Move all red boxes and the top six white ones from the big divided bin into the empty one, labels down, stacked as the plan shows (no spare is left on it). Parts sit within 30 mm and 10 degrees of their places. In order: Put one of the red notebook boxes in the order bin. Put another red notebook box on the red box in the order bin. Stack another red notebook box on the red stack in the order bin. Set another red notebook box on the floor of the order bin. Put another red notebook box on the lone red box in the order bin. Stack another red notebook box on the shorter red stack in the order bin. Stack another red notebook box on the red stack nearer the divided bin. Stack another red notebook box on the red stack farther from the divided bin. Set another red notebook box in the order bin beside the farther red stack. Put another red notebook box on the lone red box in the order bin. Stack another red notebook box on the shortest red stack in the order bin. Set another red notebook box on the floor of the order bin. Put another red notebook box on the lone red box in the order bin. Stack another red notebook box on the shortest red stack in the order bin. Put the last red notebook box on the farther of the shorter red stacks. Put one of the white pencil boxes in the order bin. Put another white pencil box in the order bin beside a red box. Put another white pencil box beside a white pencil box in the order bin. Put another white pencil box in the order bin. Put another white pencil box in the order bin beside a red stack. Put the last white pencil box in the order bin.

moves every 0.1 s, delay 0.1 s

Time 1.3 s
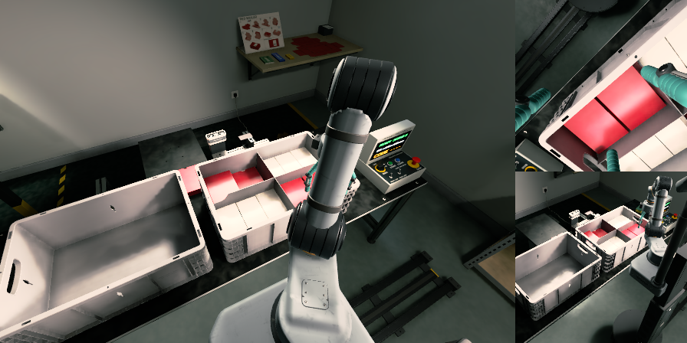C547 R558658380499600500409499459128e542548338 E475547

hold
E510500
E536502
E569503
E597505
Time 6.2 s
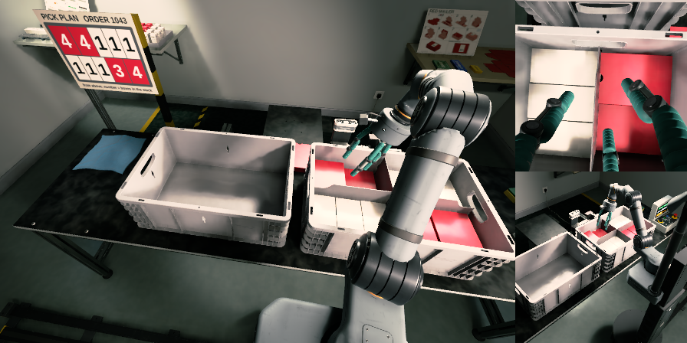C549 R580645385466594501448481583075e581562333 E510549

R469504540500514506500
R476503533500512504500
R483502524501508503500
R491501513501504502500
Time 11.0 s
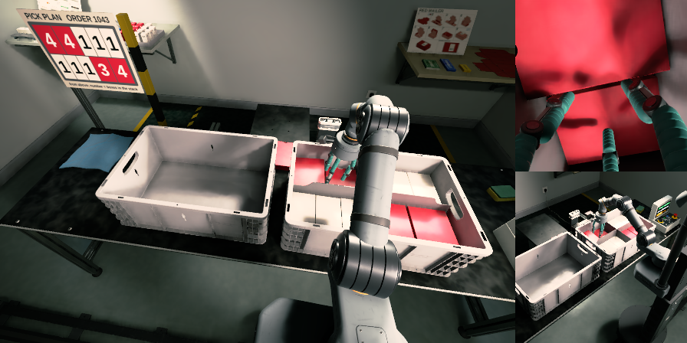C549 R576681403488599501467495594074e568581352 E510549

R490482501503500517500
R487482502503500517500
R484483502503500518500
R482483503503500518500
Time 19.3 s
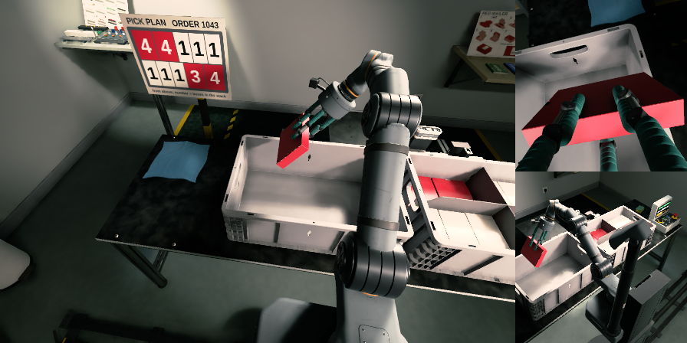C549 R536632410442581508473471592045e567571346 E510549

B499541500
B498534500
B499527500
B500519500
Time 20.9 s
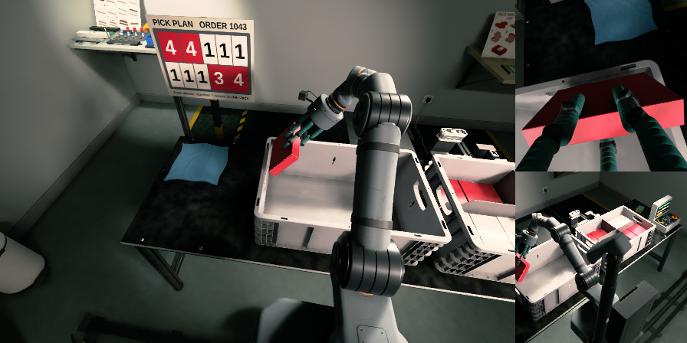C549 R529645410442581508473471592045e562572348 E510549

R499554504
R498553501
R498548499
R500542500
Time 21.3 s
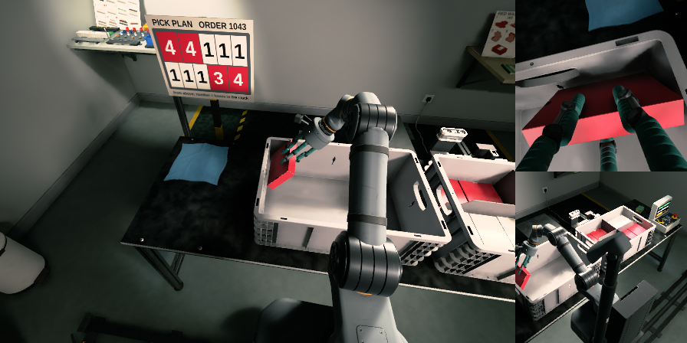C549 R529668412442581508473471592045e562583354 E510549

R500533500
R499525500
R498520500
R498519499
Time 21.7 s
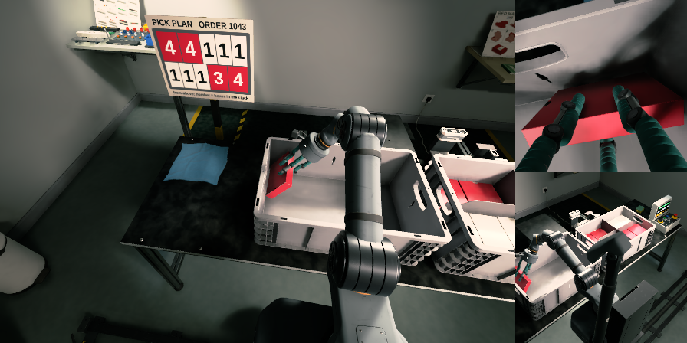C549 R528683412442581508473471592045e562591358 E510549

R499519500
R499517500
R499510500
R499503500
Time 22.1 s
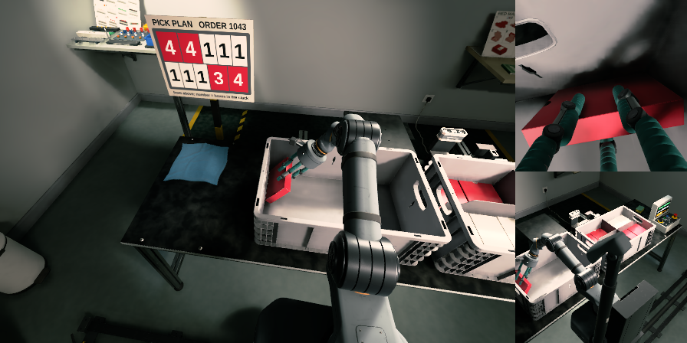C549 R527692412442581508473471592045e562597359 E510549

hold
hold
R501501500500500499540
R501501500500500498540
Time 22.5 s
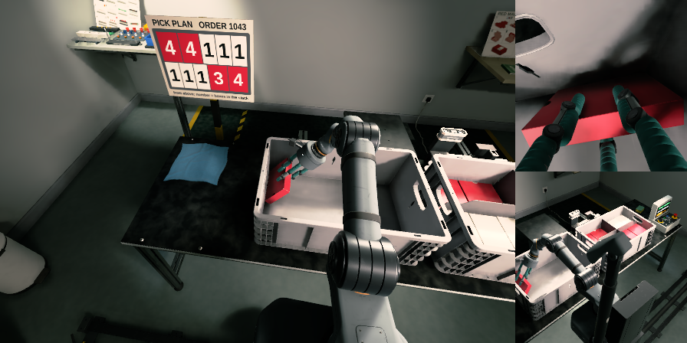C549 R527692412442581509474471592045e562597360 E510549

R502501500500500498540
R502500500500500499540
R502499500500500499540
R502499500500500498540
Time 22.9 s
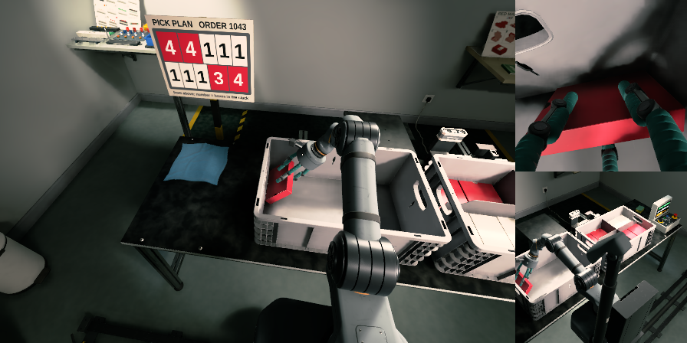C549 R528693412443582508473472592069e562597360 E510549

R502500499499500498540
R502501499499500498540
R502503500500500497532
R501506500500500496500
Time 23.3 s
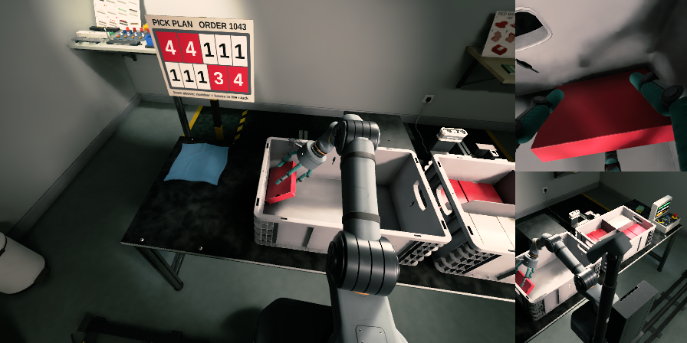C549 R529693412445583508472473592105e562596360 E510549

R500511500499500495500
R500515500499500495500
R499517500499499495500
R498519501500500495500
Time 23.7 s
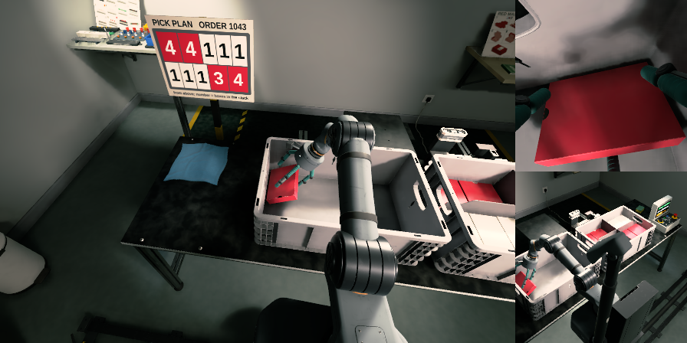C549 R529697412451587507471476593128e559598360 E510549

R496520501500500496500
R495518500
R497511500
R500504500
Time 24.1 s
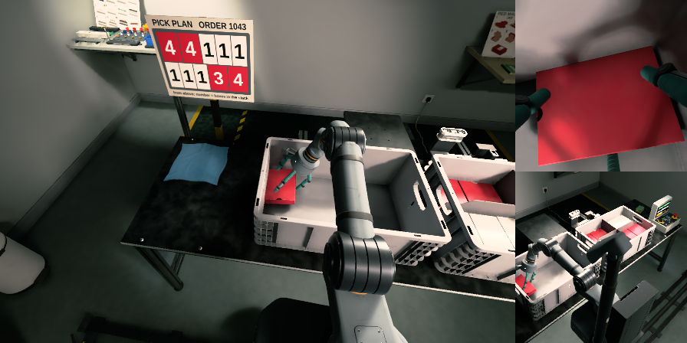C549 R528706412456589506469479593128e556603362 E510549

R503500500
R506499499
R510499499
R512497499
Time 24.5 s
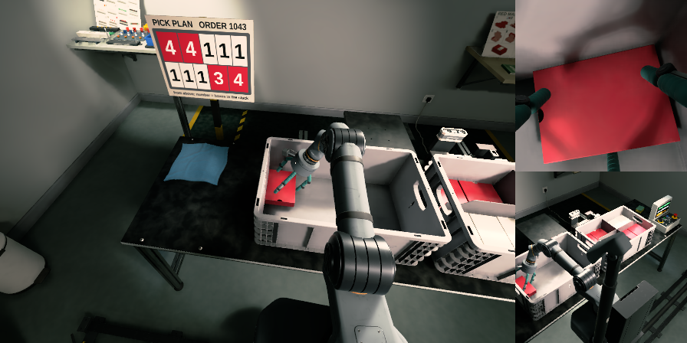C549 R529707412455589506469478592128e557604362 E510549

R513494498
R512489497
R509478496500500499500
R506466496500500498500
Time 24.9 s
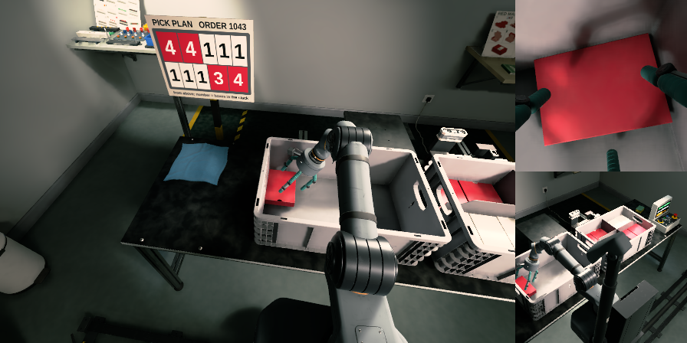C549 R535704411455589506469478592128e560602361 E510549

R505455495499500497500
R506449495498500497500
R507446494498500497500
R507446493499499497500
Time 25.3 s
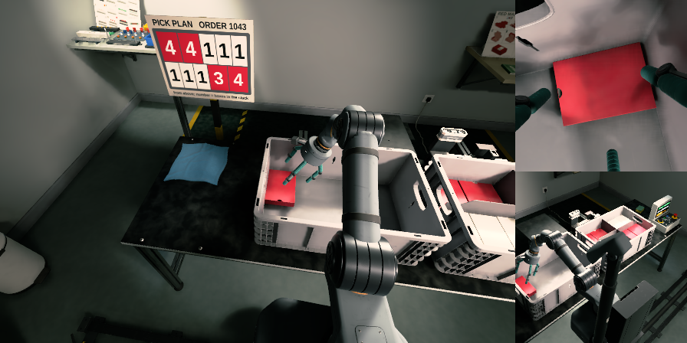C549 R537686409459591507469479593128e560586356 E510549

R506445494499499496500
R506445494498500497500
R508448496
R509453498499500500500
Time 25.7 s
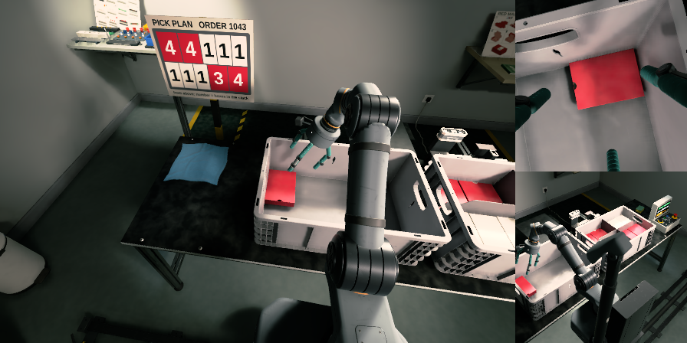C549 R540662407464593506468481593128e559572348 E510549

R510464503500501503500
R508477507500502506500
R506490506
hold
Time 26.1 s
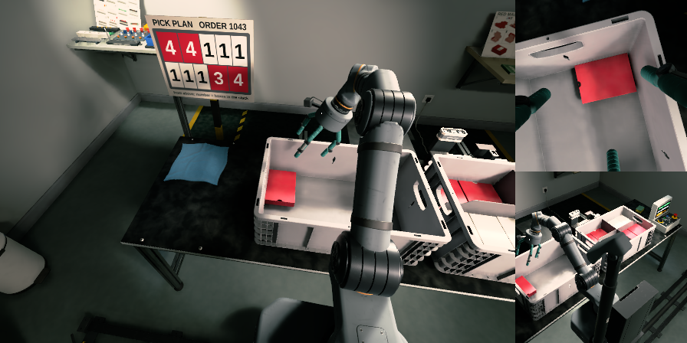C549 R544646407461592507470480593128e563569346 E510549

R499500500500500501500
hold
hold
hold
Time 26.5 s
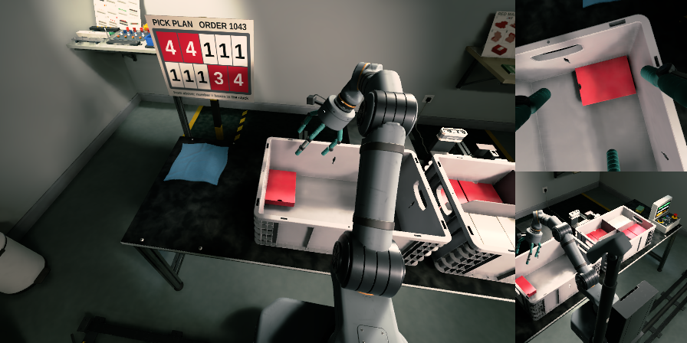C549 R545646408459591507471480593128e564570346 E510549

hold
B500498500
B500493500
B500486500
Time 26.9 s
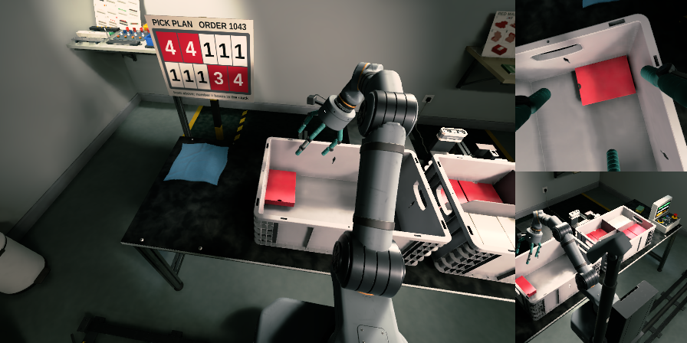C549 R545646408459591507471480593128e564570346 E510549

B501479500
B501472500
R501500500 B501466500
B501460500
